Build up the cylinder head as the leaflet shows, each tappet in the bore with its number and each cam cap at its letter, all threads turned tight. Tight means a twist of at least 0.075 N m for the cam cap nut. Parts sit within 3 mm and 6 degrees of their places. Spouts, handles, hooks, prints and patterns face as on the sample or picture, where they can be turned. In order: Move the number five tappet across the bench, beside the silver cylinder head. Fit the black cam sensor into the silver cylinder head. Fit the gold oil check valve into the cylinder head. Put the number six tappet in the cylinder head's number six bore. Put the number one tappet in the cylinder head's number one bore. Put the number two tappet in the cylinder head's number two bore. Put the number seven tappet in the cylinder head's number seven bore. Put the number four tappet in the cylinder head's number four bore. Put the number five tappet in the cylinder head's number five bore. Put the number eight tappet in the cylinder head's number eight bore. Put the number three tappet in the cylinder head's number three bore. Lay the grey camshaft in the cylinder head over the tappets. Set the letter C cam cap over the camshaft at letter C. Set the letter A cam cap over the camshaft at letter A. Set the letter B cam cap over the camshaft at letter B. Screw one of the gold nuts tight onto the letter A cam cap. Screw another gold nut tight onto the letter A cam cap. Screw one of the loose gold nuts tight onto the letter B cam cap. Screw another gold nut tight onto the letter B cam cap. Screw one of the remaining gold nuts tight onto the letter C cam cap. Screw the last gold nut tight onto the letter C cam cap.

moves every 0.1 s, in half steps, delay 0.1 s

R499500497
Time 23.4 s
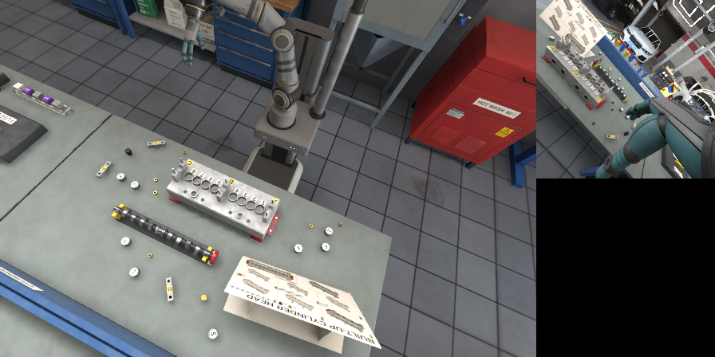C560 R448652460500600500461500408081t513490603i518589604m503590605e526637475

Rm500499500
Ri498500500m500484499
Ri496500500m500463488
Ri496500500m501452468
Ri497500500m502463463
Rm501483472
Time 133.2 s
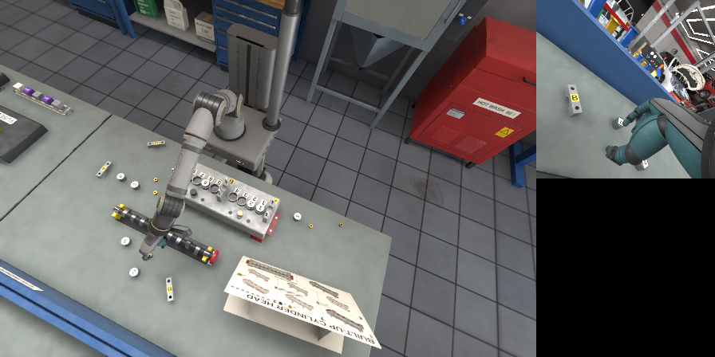C560 R420723296495600495430493429026t513513604i513566605m506537562e464653389

R404552445496502503500
R423548456
R442538468
R468522483
R486510491
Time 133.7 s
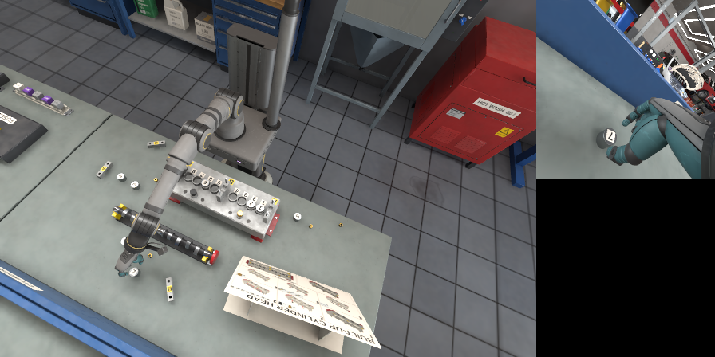C560 R404732287494600494430492430026t513513604i513566605m506537562e454674382

hold
hold
hold
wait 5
R500516500
R499532497
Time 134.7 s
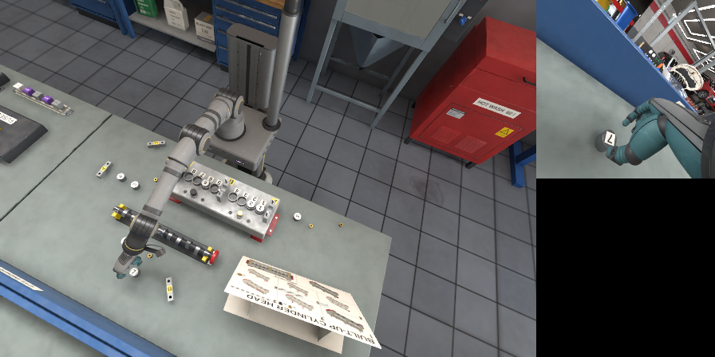C560 R404733287494600494430491430026t513513604i513566605m506537562e453676382

R497544496
R497540496
R498526499
hold
hold
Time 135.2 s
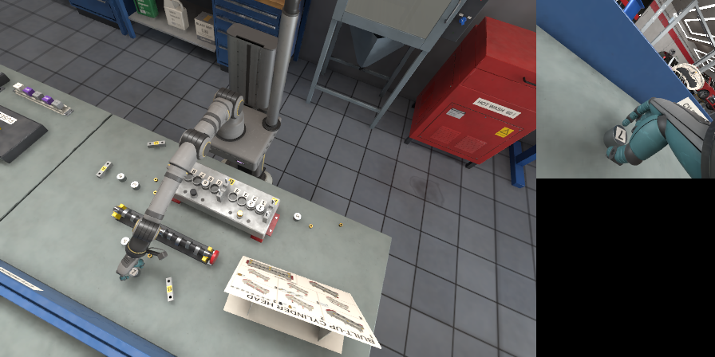C560 R404740286494600494430491430026t513513604i513566605m506537562e453681381

hold
Rt500505500i500495500
hold
Rt500505500i500495500
Rt500504500i500494500
Rt500504500i500494500
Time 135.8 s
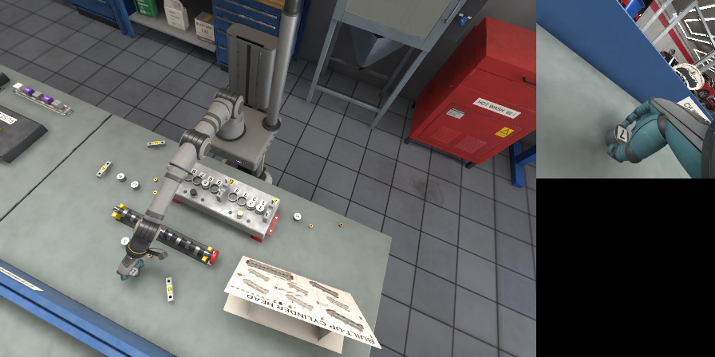C560 R404741286494600494430491430020t513517604i513561605m506537562e453681381

Rt500504500i500494500
Rt500502499i501497499
Rt500506499i501493498m500500499
Rt500510498i501490497m500500497
R498496499t500511498
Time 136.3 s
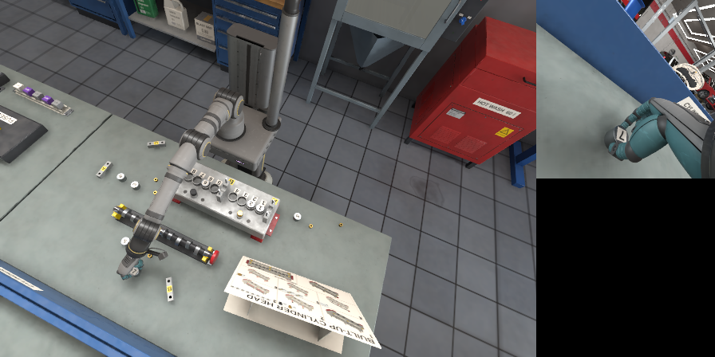C560 R404741286494600494430491430016t513519604i513557605m506537562e453681381

R498476499t501512497i502489497m500500497
R500456500m500500497
R499442502
R499444502t501511498i501489497m500500497
R499462502
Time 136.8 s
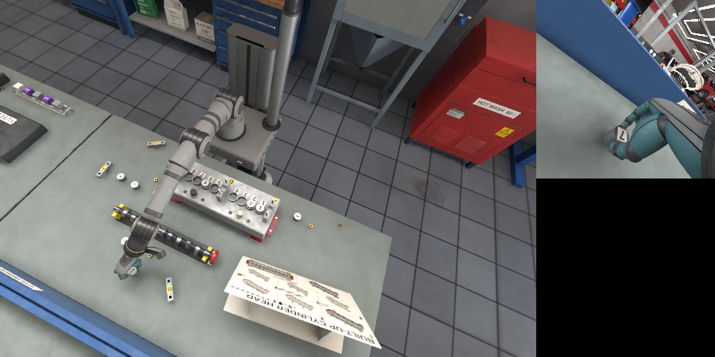C560 R404734286494600494430491430015t513520604i514557605m506537557e453677381

R499480502
Rm500500498
hold
hold
Rm500501498 B500499500
